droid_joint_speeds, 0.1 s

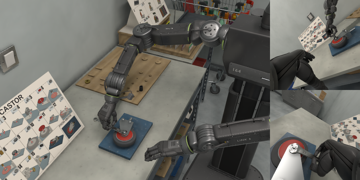R joints 43 77 -58 92 73 -44 27, 513 -445 60, -8 15 -98, 99 -13 -10, 1, tips 15 31 90, 15 51 93, 5 37 62, -8 34 55, -18 32 50. L joints 85 3 -106 64 101 -19 -11, 590 -168 116, 12 -27 -96, -41 87 -29, 81, tips 13 10 103, 18 -89 104, 3 -90 105, -11 -90 102, -24 -88 86. Torso joints 771. Base. Camera 1202 115 938, -67 -43 -61, -54 84 0

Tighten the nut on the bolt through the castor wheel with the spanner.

[0.00, 0.00, 0.00, 0.00, 0.00, 0.00, 0.00, 1.00, 0.000, 0.000, 0.000, 0.000, 0.000, 0.000, 0.000, 0.000, 0.000, 0.000, 0.000, 0.000, 0.000, 0.000, 0.000, -0.01, 0.00, 0.01, -0.01, 0.01, -0.01, -0.02, 0.00, 0.000, 0.000, 0.000, 0.000, 0.000, 0.000, 0.000, 0.000, 0.000, 0.000, 0.000, 0.000, 0.000, 0.000, 0.000, 0.000, 0.000, 0.000, 0.00]
